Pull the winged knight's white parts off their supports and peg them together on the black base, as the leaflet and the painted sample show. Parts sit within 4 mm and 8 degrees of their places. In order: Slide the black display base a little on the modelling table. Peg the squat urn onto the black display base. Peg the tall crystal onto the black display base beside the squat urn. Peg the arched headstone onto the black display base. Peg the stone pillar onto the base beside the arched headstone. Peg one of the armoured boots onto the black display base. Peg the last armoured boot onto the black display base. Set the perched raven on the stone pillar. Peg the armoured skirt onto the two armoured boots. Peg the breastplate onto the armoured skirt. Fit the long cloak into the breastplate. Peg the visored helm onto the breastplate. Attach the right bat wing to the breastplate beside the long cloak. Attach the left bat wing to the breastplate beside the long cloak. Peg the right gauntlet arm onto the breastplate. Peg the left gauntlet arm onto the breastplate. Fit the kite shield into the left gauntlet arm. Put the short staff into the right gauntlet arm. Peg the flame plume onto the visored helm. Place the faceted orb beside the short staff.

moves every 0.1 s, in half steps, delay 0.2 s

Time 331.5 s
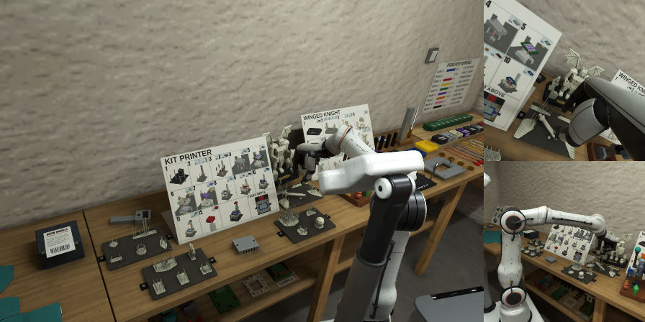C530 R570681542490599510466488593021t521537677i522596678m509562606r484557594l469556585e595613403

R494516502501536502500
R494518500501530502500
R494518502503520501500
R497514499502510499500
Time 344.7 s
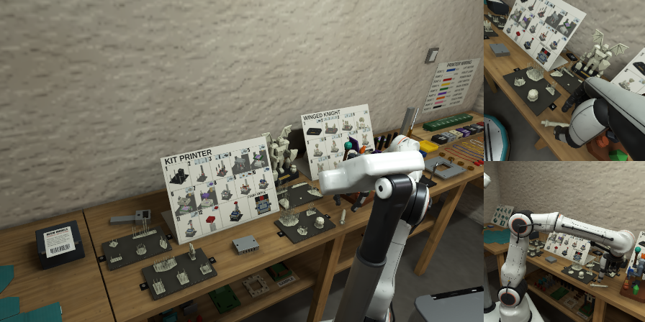C530 R613690513492596474428513568022t521536676i522598678m509561605r486557594l470555584e603615416

R500484506474522492500
R501484504474522492500
R501484502474522492500
R501486504474524492500
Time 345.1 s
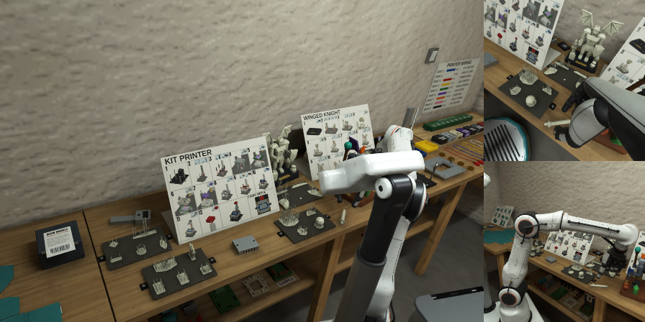C530 R613687513492591458441529575022t521536676i522598678m509561605r486557594l470555584e605617422

R501486504474524492500
R501488504474524492500
R501488502478524491500
R500486500483526487500
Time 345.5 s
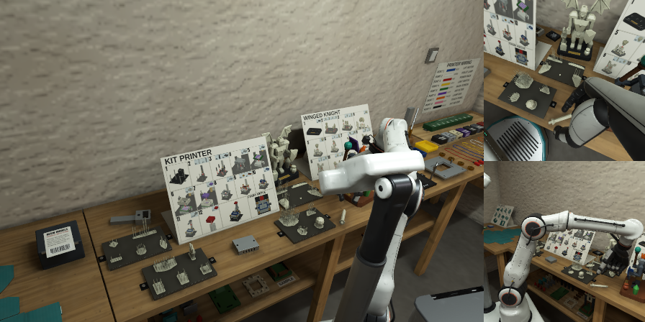C530 R613683513487580442459549577022t521536676i522598678m509561605r486557594l470555584e606619429

R500484500488528483500
R499484498490528482500
R501484497492528482500
R502484499491528480500
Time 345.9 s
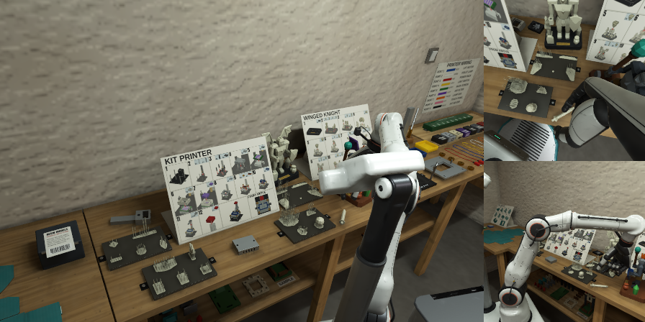C530 R613680513483575437479560577022t521536676i522598678m509561605r486557594l470555584e605619430

R500486500491528480500
R499486498491528480500
R501486497491528480500
R501484497492528482500
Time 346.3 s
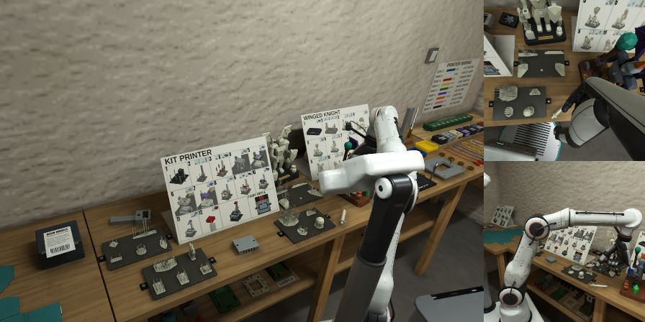C530 R613677513479574436505566575022t521536676i522598678m509561605r486557594l470555584e603619429

R500486500490528482500
R501486497489530480500
R499486498489528480500
R501484497492528482500
